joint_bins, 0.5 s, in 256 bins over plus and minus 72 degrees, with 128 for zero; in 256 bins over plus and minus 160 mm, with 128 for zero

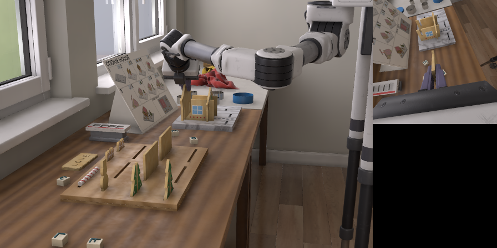R joints -72 83 87 112 60 68 55, 681 -29 202, 0 -70 -71, -100 -1 1, 7. Torso joints 650. Base. Camera 327 1552 511, 21 -94 -26, -98 -22 0

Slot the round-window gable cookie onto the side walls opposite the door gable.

155 134 128 126 135 113 106 18 128 128 128 128
